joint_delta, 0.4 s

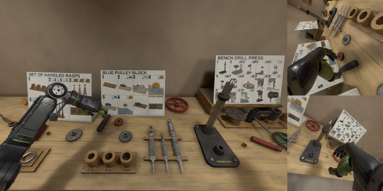R joints 79 99 -30 125 -85 101 -139, 296 -417 327, 0 0 -100, 96 -26 0, 48, tips 15 15 124, 21 78 125, 4 78 125, -12 79 122, -27 81 109. L joints 51 41 -27 86 84 -87 -74, 551 238 113, 38 -1 -93, 5 100 1, 48, tips 15 -16 124, 23 -78 125, 7 -78 125, -10 -40 66, -21 -39 59. Torso joints 355. Base. Camera 109 -2 542, 82 -1 -57, -2 -100 0

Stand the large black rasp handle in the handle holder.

R500500500500500500500501t500500500i500500500m500500500r500500500l500500500 L614403433233496412440499t500500500i500500500m500500500r500500500l500500500
